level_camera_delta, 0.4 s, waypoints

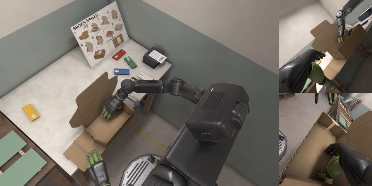R -24 1064 539, -2 100 8, -71 4 -71, 67, tips 15 7 124, 21 89 125, 4 88 125, -13 87 122, -27 88 109. L -79 1005 238, -33 79 52, 28 60 -75, 96, tips 15 10 124, 21 -103 125, 4 -104 125, -13 -104 122, -27 -100 105. Base. Camera 1883, 11 83 55, 99 -13 0

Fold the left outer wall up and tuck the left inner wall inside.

R505510501503499497499t500500500i503499501m500500500r500500500l499501499 L516523475518479501499t500500500i501500500m500500500r501500500l499497498 B500500500
